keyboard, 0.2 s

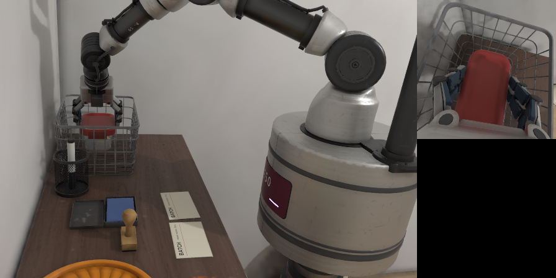R -292 398 1107, -11 87 49, 97 -1 23, 97. Camera 509, 4 36 93, 100 -10 0

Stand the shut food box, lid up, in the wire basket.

> f20 x10
